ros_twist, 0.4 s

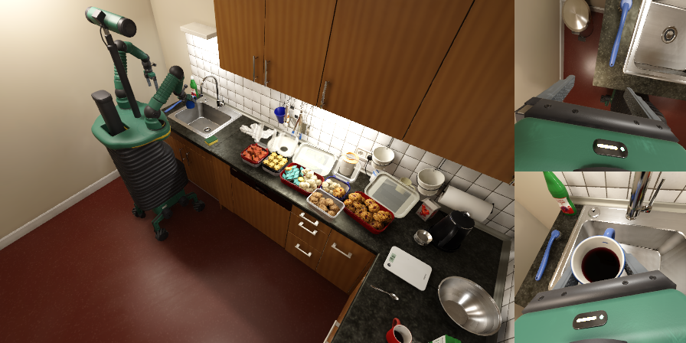R 541 69 1042, 59 32 -74, 49 -87 0, 78. L 402 399 1114, 0 -1 -100, 0 -100 1, 110. Base. Camera -616 -1746 2298, 52 46 -72, 67 -75 1

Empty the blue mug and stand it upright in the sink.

right_twist: {linear: {x: 0.000, y: -0.002, z: 0.001}, angular: {x: 0.00, y: 0.00, z: 0.00}}
right_gripper: {position: 0.068}
left_twist: {linear: {x: 0.000, y: -0.002, z: 0.001}, angular: {x: 0.00, y: 0.00, z: 0.00}}
left_gripper: {position: 0.110}
cmd_vel: {linear: {x: 0.012, y: 0.042}, angular: {z: 0.084}}
